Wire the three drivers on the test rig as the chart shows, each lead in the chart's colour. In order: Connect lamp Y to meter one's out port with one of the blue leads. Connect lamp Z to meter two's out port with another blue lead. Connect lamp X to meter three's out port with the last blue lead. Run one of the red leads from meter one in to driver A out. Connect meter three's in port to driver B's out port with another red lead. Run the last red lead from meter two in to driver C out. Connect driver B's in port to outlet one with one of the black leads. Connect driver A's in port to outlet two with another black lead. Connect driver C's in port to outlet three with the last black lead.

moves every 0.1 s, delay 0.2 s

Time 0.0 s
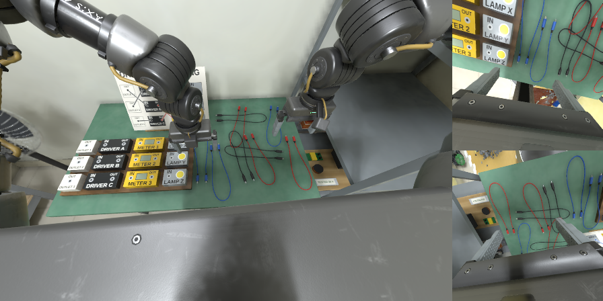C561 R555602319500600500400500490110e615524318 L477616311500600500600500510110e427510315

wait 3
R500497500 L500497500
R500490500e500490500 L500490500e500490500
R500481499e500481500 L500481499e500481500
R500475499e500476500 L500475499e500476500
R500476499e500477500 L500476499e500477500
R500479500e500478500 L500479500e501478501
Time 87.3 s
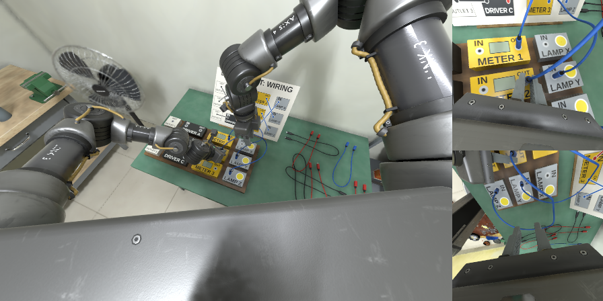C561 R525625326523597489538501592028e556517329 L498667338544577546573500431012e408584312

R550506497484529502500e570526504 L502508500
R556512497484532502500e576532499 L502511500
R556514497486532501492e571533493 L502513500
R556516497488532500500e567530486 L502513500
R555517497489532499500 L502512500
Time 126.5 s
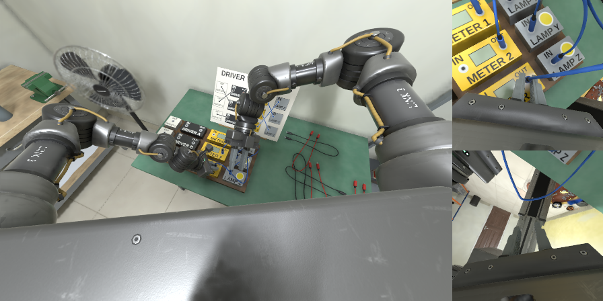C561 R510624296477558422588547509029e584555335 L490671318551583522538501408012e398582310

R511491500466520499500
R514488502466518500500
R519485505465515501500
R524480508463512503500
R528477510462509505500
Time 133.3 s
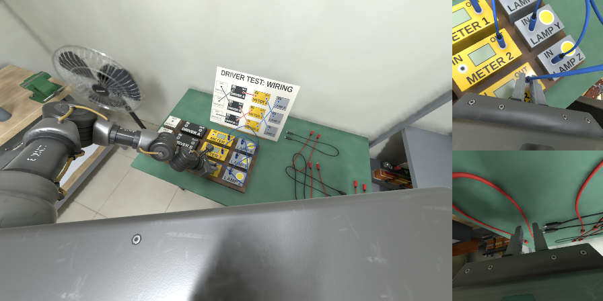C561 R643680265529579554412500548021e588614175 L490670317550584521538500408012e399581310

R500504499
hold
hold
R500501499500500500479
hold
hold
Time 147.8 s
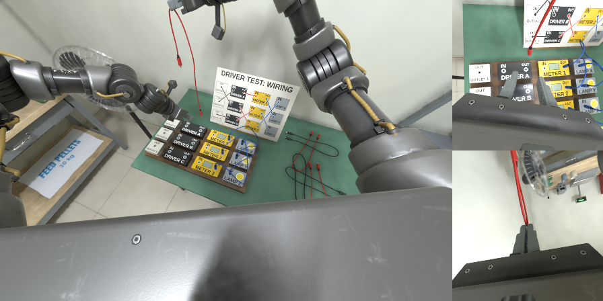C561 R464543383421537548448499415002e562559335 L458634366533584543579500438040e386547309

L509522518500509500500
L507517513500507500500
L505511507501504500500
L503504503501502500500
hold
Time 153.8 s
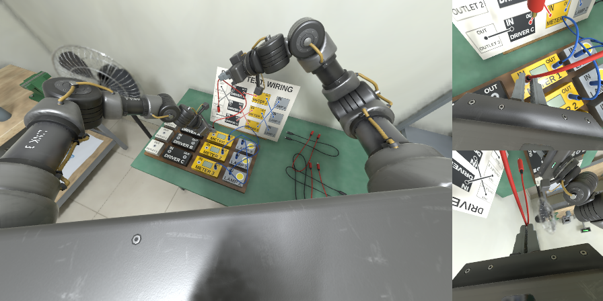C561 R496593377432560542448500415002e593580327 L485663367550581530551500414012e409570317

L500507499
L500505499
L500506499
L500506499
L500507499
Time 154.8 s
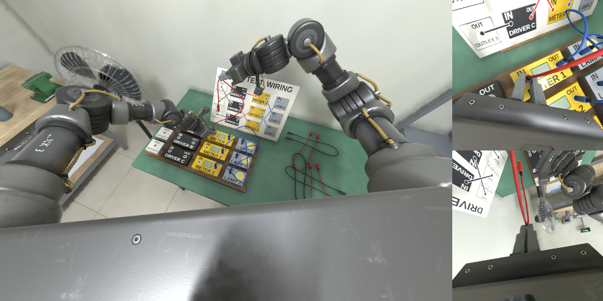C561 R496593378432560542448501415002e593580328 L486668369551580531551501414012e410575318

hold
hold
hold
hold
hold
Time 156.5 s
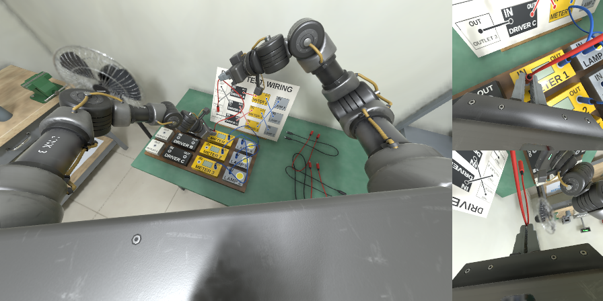C561 R496593377432560542448501415002e593580328 L486670369551580531551501414012e411576317

hold
hold
hold
hold
hold
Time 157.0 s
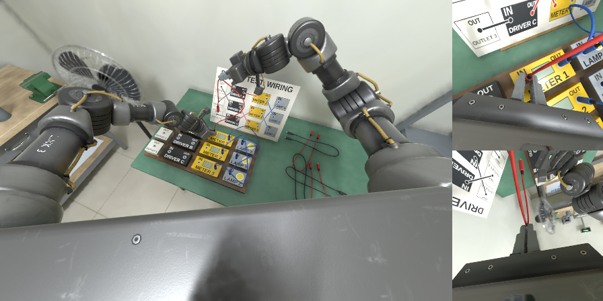C561 R496593377432560542448500415002e593580326 L486670367550581530551500414012e411575316

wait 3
L500498498500500500510
L500499498500500500508
hold
hold
L500499499500500501510
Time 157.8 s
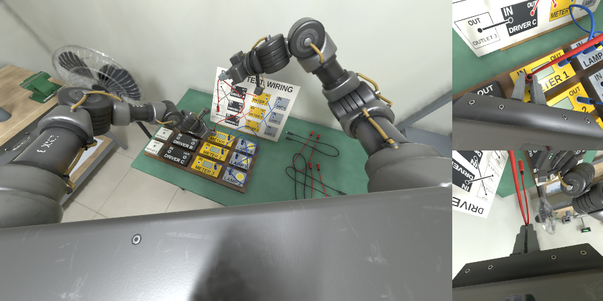C561 R496593377432560542448500415002e593580326 L486670367550581530551500414017e411575315

L501500500
L500500500500500500518
L499497499e499495501
L497489497500500500504
L495479496
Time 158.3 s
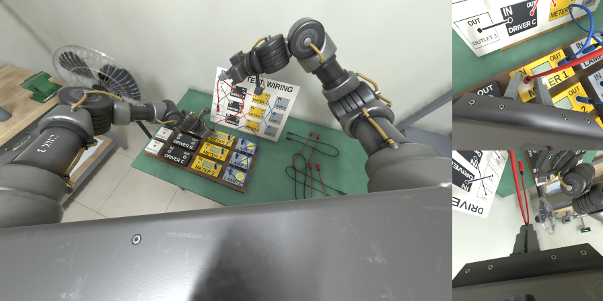C561 R496593377432560542448500415002e593580327 L486670367550582529551500414037e411575316

L492472494
L490465493
L491459494e482468499
L496455499499499501500e490464501
L502452504498498501500e500462504
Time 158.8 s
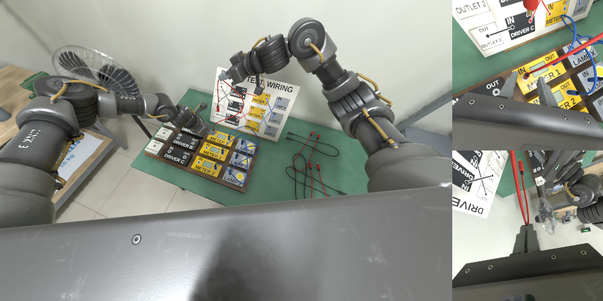C561 R496593377432560542448500415002e593580326 L483659365549582530551500414041e405567316

L509451508498498502500e507464505
Re501500500 L511455510498497502500e511468505
L509466508499498502500
L505479504
L502490501500499501500
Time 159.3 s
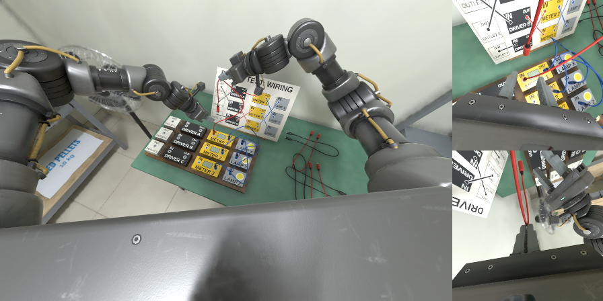C561 R496593377432560542448500415002e593580327 L483638367547583530553500415041e404549317

hold
hold
hold
L502502501500497500500
L504505503500494500497
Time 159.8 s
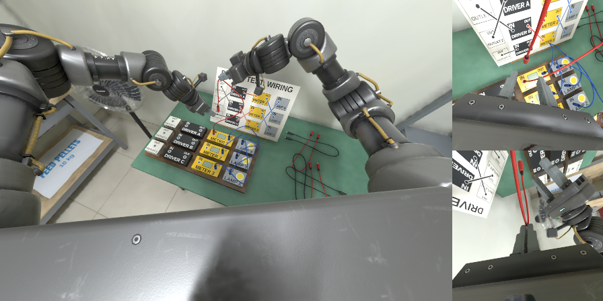C561 R496593377432560542448500415002e593579327 L485630369545584530555500417041e406545318

L506508505500490500500
L507510507501488500500
L509508508501490500500
L511505509501495500493
L511502509500498500500
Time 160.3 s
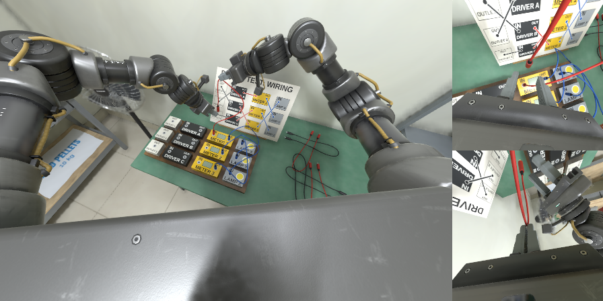C561 R496593377432560542448500415002e593579327 L487634372540584536566500425038e409548319

L511501508
L509500507
L507500505
L503500503
hold
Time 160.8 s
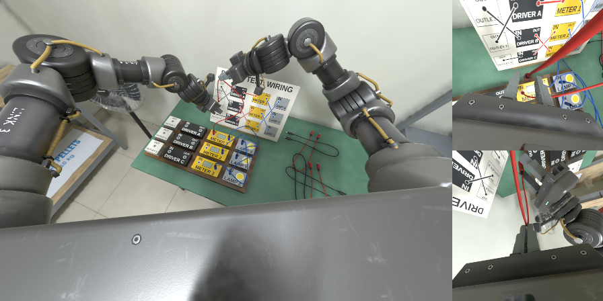C561 R496593377432560542448500415002e593579326 L492635376539584537569500427031e416550321

hold
L500499499500500500470
hold
hold
hold
hold
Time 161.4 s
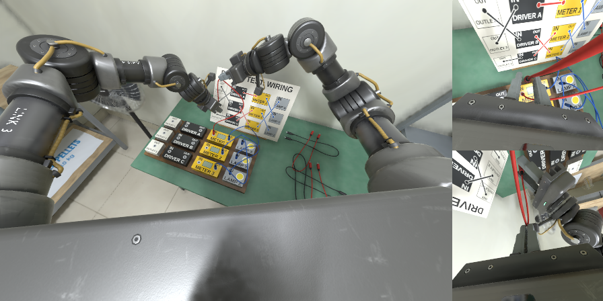C561 R496593377432560542448500415002e593580327 L493635377539584537569500427024e417550321

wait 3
R495503497499499498500 L493501498500502500500e493498498
R489509494499498497500 L484504497500504500500e487498497
R479519490498496495500 L469509496499507499500e475501494
R472529487497495493500 L458516495498509499500
R471540486496494491500 L454525494500510499500
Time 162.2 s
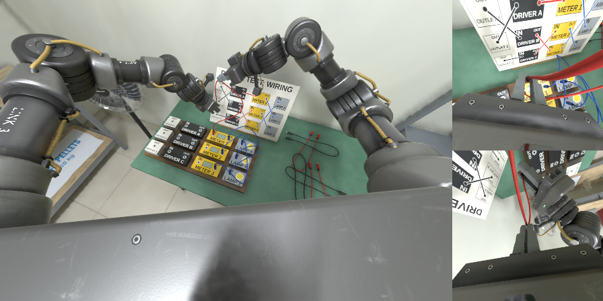C561 R495594376432562540449500414002e590579327 L491635377540584536567500426012e414550321

R476550485495494491500 L457533494501510499500
R485554486495495492500 L467538495502509499500
R493552488496495493500 L478538497503507499500
R502545491497496494500 L489534498e498523496
R506536493498497495500 L496527499e504519499
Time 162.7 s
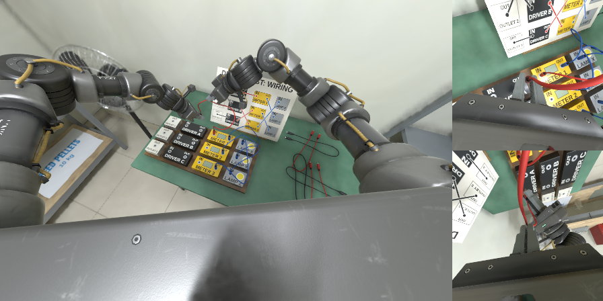C561 R483616370439573529458500409002e579585328 L470649375547583529554499416012e401558315

R507525495499498497500 L500518499e506512500
R505515497499498498500 L500512498
R502507498 L500504499
R501503498
hold
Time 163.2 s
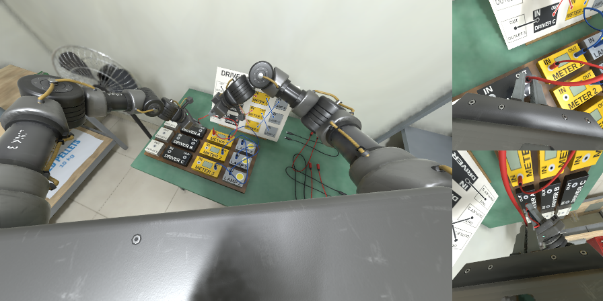C561 R483633367443579523463500407002e577591325 L466662374548583529551500414012e400567314

hold
hold
hold
R500499499500500500518
hold
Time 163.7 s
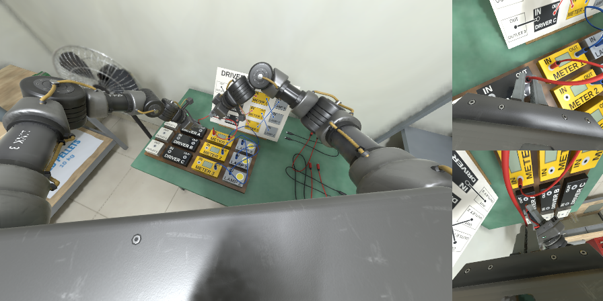C561 R484633367443579522463500407002e577591325 L466662374548583529551500414012e401567314

hold
hold
R501501498501500500509 L501502499
R503502498 L501506499
R508501496500500500500 L501509499
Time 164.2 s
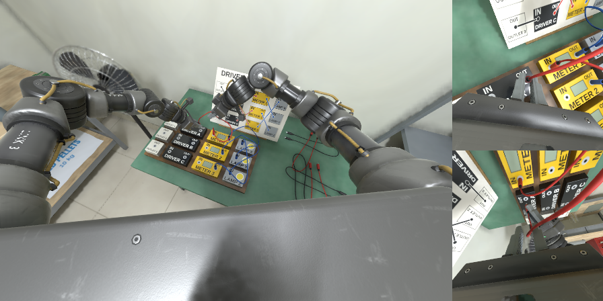C561 R484633367443579522463500407020e577591325 L466662374548583529551500414012e401567314

R513497495 L501509499
R517488492499500501500 L501507500
R521477491499501502500 L501506499
R519467490496502507500e528484502 L501506499
R512460491491503514500e531486499 L501506499
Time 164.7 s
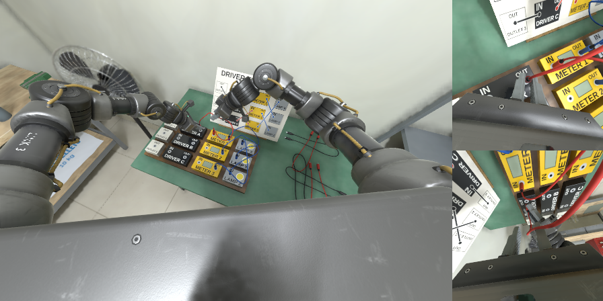C561 R487633365443579522463500407029e581591324 L467666374548583529551500414012e402570314

R503456493486504522500 L500507499
R497452495482506528500 L501509499
R497451495480505532500 L501512499
R499449494480504534500 L501515499500501500500
R505449492480502535500 L501517499
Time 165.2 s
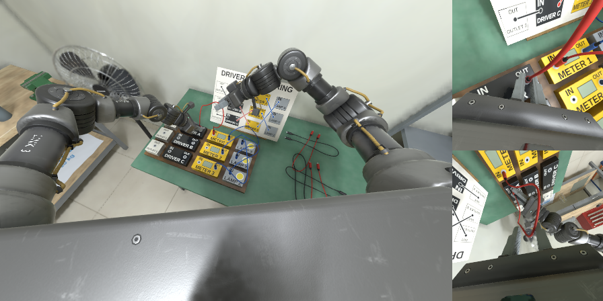C561 R492612362424564514461473412029e594588323 L467669375548582530551501414012e403572314

R512450489481500535500 L501516499
R521455487483499535500 L501517499
R530461483484498536500
R539471479486498534500
R547480475489499531500
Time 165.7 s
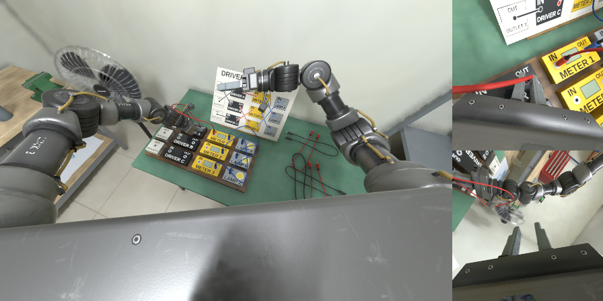C561 R496587357401514504487430429029e603602313 L467671376550581531551501414012e403575315

R552487472493501528491
R555493470496503525500
R555498471499506520500
R555503471501509517500
R553506472503513513500
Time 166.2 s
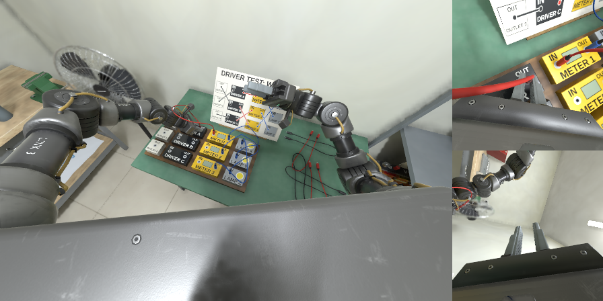C561 R519576343406466505525423441020e611622284 L467671376550581530551501414012e403575315

R554511472504516510500
R553513473504519507500
R552517474504521504500
R552520475503524500500
R552522476502526497500
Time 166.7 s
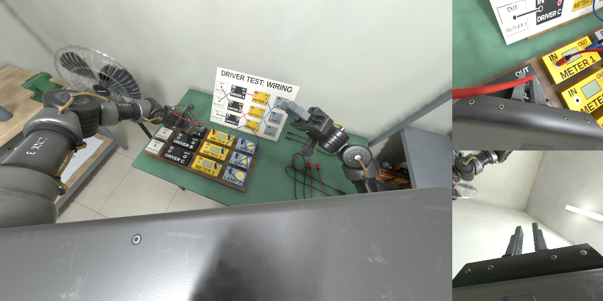C561 R547579327418448524524431431020e620628247 L467671376550581530551501414012e403575315

R552524477500527494500
R553526478499529491500
R553528479497530488500
R553530479495531485500
R554532479492531483500
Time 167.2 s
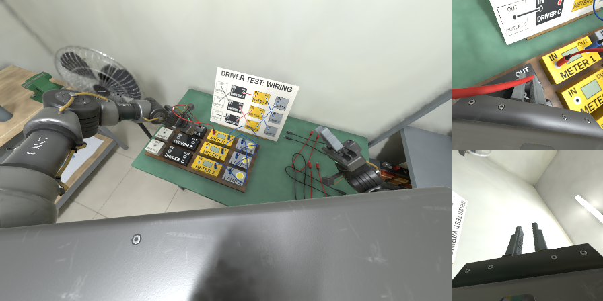C561 R572590313432453556486433427020e620619207 L467671376550581530551501414012e403575315

R554534479490530482500
R554538479487529480500e468474453
R552541480484528479500e457487462
R547546481480526478500e453499473
R541551482477523478500e456506483
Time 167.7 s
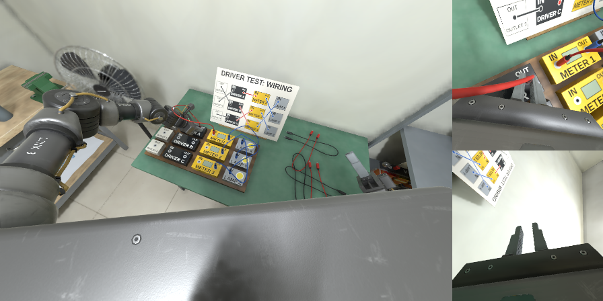C561 R599605300459480589435438456020e610603177 L467671376550581531551501414012e403575315

R532556484474517478500e465513495
R524562486471510479500e480512501
R515566487469504480500
R509568486468499481500
R505565485468495483500
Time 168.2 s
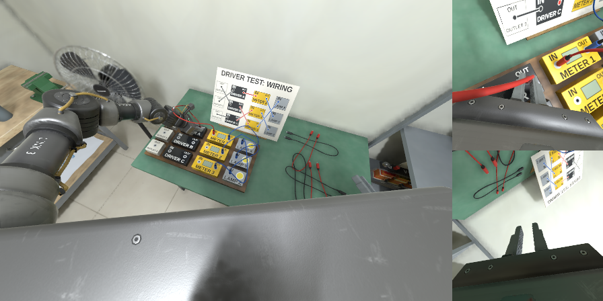C561 R617631290492526596407462503020e591606170 L467671376550581531551501414012e404575315

R504561484469491484500
R504551485473490487500
R503536489480492491500
R502521494488496495500
hold
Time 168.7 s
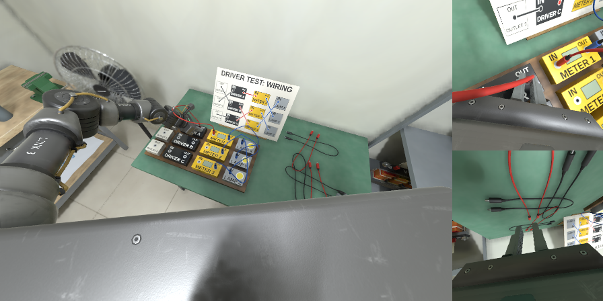C561 R620662282499571570400495505020e603605175 L467671376550581530551501414012e403575315

R500502501498499499500
hold
hold
hold
hold
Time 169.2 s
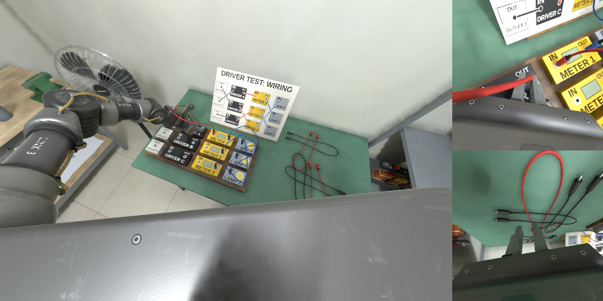C561 R621667279500579562400500500020e607605177 L467671376550581531551501414012e403575315

R500501504
R499502506
R499502506
hold
R500501503
R500501503
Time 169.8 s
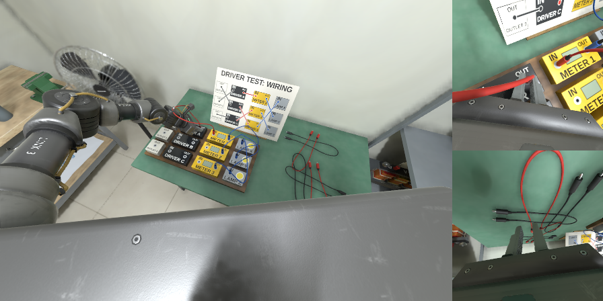C561 R621667280500578562400500500020e607606177 L467671376550581530551501414012e403575315

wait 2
R500508502 L500510499
R500517502 L500504499
R500526502499501500500 L500501499
R499530501 L501499499
R499527499
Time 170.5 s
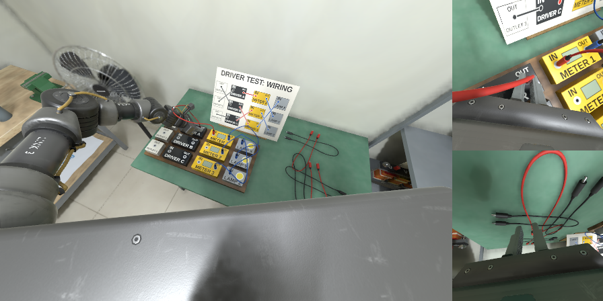C561 R620672280500579562400500500020e605607177 L466671375549582530551501414012e403575314

R499521498
R501513499
R501509500
R501505500
hold
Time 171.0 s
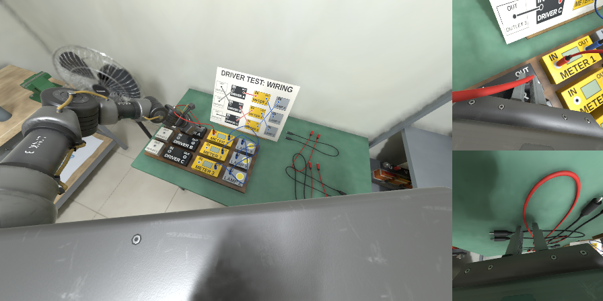C561 R620682280501579561400500501020e600613179 L467671375548582529551501414012e404574314

R500501499500500500480
hold
hold
hold
hold
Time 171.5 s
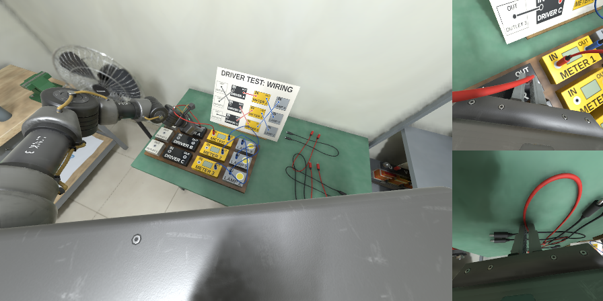C561 R620683280501579561400500501003e600614179 L467671375549582529551501414012e404574314

hold
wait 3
L500499499499500500510
L500499499499500500508
hold
hold
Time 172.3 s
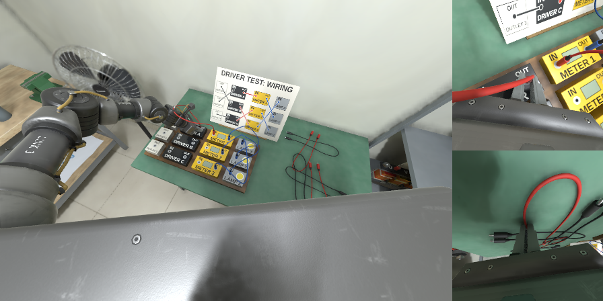C561 R620683280501579561400500501003e600614179 L467671375549582529551501414013e404574314

L500500500500500500510
hold
hold
hold
hold
hold
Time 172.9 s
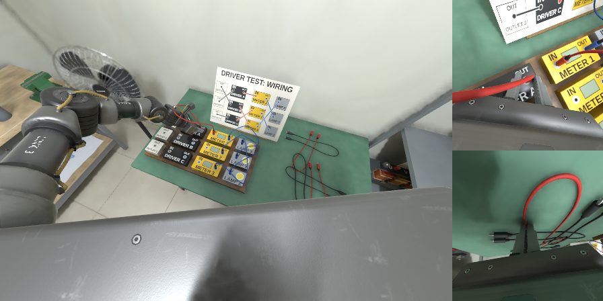C561 R620683280501579561400500501003e600614180 L467670375549583529551500414030e404574314

L500500499500500500506
L497498498
L493495495500500500504e491492498
L486491492e484488496
L484490488e479488494
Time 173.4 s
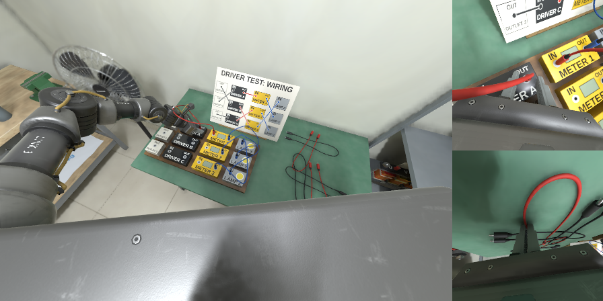C561 R620683280501579561400500501003e600614180 L466670374549583529551500414040e403574314

L488490485e479489493
L498491482
L510493480500500500500
L518495480
L523497480
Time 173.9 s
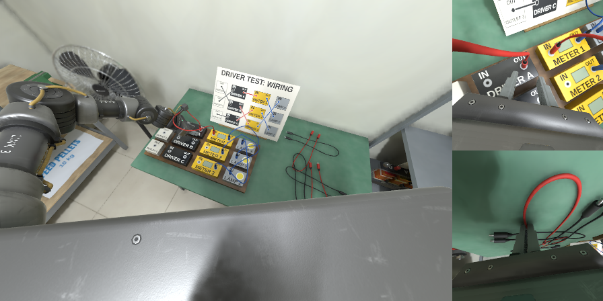C561 R621683280501579561400500501003e600614180 L461665368549582529551500414040e394568312

L523499484
L523502492
L521504501
L516504505e515502506
L510503504
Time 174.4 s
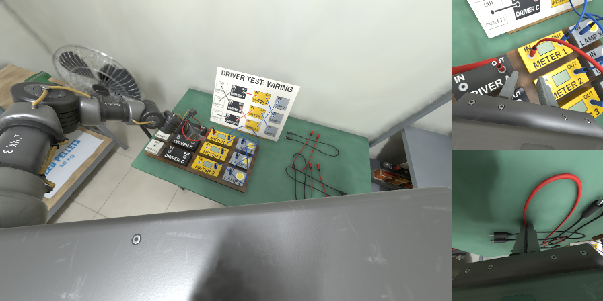C561 R620683280501579561400500501003e600614180 L472664360549582529551500414040e396569312

hold
hold
hold
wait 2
L501500501
hold
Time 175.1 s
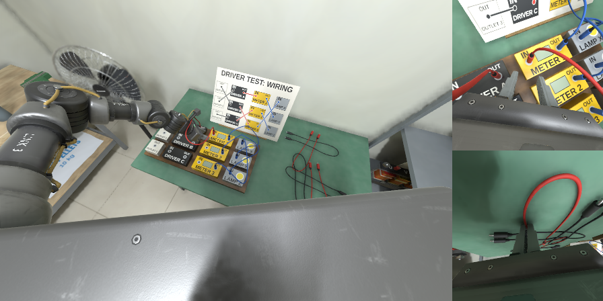C561 R620683280501579561400500501003e600614180 L475666361549582529551500414040e400570314

hold
hold
L503502502
L507504504501500500496
L512505507
L514505509501500500490
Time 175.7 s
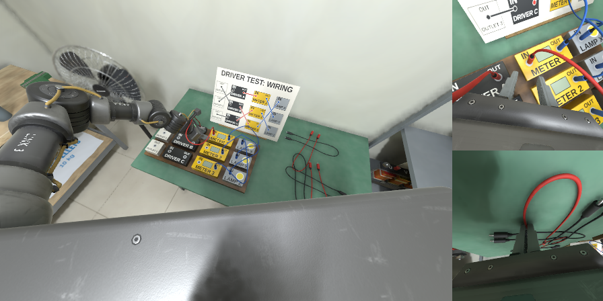C561 R620683280501579561400500501003e600614180 L476666362549582529551500414040e401570314

L516504509
L515504509
L513502507
L510501506
L506500503
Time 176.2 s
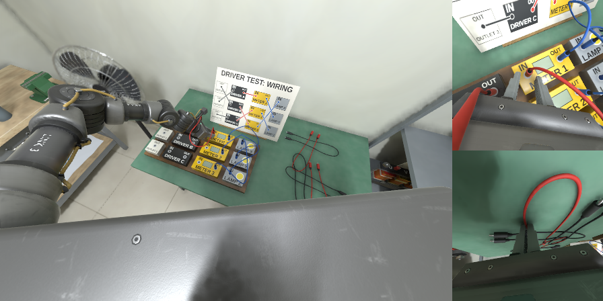C561 R620683280501579561400500501003e600614180 L483669366549582530551501414030e408573316

hold
hold
L501500500500500501470
hold
hold
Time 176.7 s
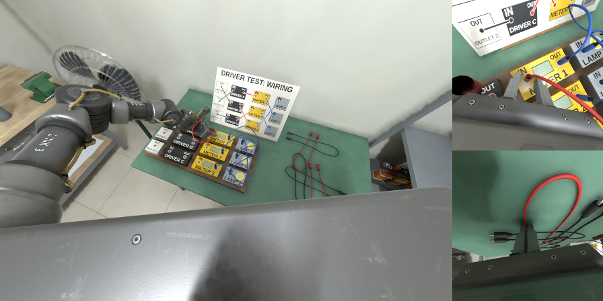C561 R620683280501579561400500501003e600614180 L485669367549582530551501414030e411574317

hold
hold
hold
hold
hold
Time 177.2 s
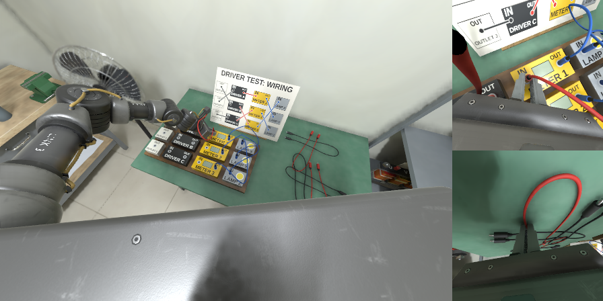C561 R620683280501579561400500501003e600614180 L485669367548582530551501414012e411574317

hold
hold
hold
L500503500
L500507500
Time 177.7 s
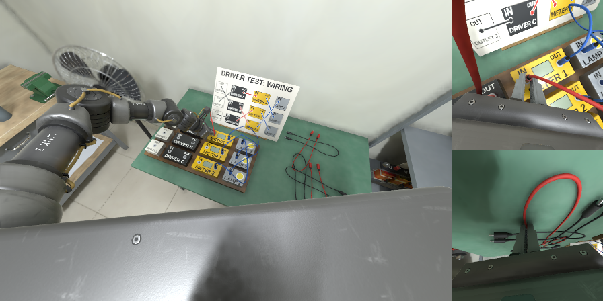C561 R620683280501579561400500501003e600614180 L485669367548582530551501414012e411574317

L500511500
L500516500
L500519500
L500519500e508509500
L500518500
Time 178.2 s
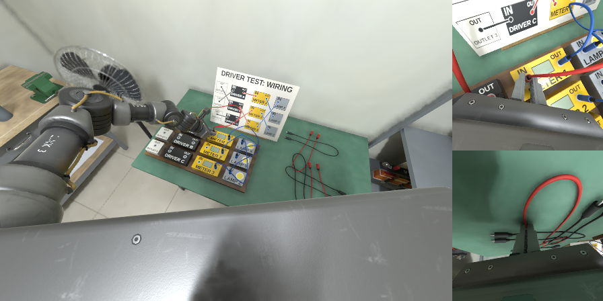C561 R620683280501579562400500501003e599614181 L485670368549582530551502414012e411576317

hold
hold
hold
hold
L499515500498500502500
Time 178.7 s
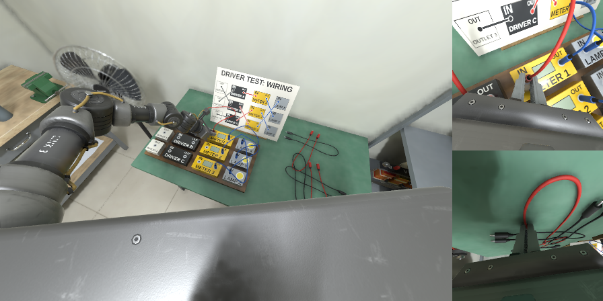C561 R620683280501579562400500501003e599614181 L485671369550581531551502414012e411576318

L499514500
L499508499
L499502499
L500500499
L500499499
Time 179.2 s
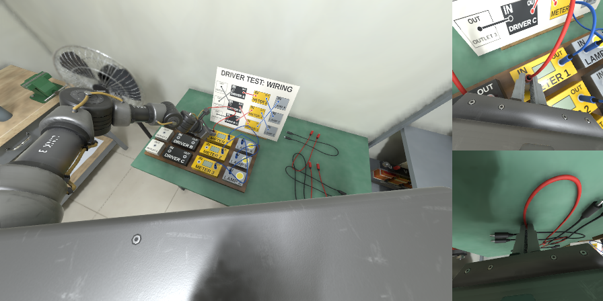C561 R620683280501579561400500501003e600614180 L485671368550581531551501414012e411576317

hold
L499499499
hold
L500499499
L500499499500500500510
L500499499500500500508
hold
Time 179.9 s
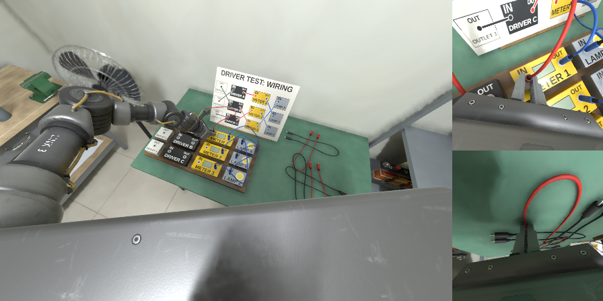C561 R620683279501579561400500501003e600613179 L485671367549582530551501414012e411575316

hold
L500500501499500500510
R500499501 L500501501
R500497501 L500501501500500500519
R500491502501500501500 L499498499
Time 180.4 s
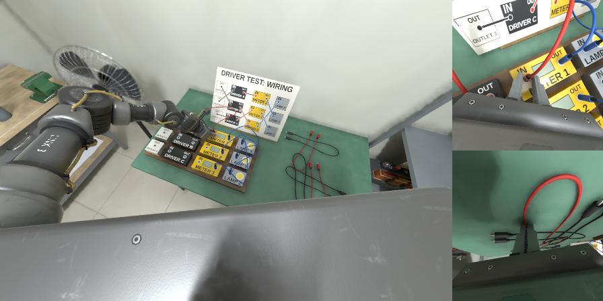C561 R621683280501579561400500501003e600614180 L485670367549582530551501414020e411575317

R499485503503501501500 L498493498
R498478505506501503500 L496484497
R497472508509501504500 L493475495e488478502
R496465511511501506500 L489465494e481471500
R495458515514502507500 L487458492e477467498
